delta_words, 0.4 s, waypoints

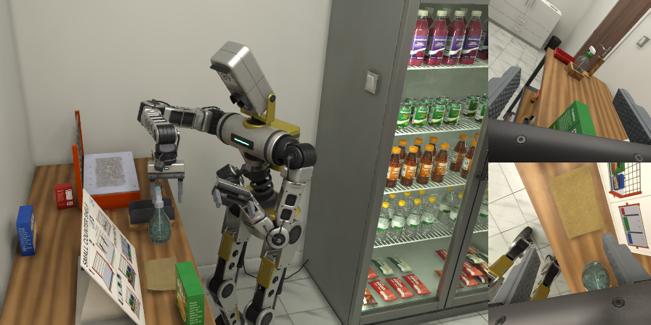R -212 725 1298, 2 99 -15, -99 0 -16, 70. L 6 716 1235, 16 6 -99, -90 -40 -17, 104. Base. Camera 1849, 2 41 91, 100 -4 0

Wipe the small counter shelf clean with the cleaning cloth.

R left 28 down 161 near 19 cw 2 L left 1 B500500500
